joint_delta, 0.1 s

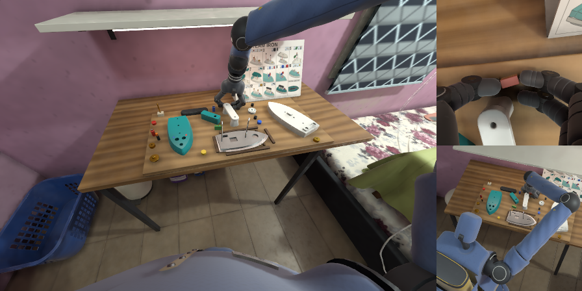R joints 122 20 -125 104 -53 12 -102, 823 -22 28, 23 11 -97, 9 -99 -9, 23, tips 0 -23 158, 15 23 159, -15 23 159. Torso joints 465. Base. Head 3 48. Camera 135 0 479, 67 3 -75, 5 -100 0

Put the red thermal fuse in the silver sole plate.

R500501500501501498500494t500504499i500497499m500498500 B500500500 E500500
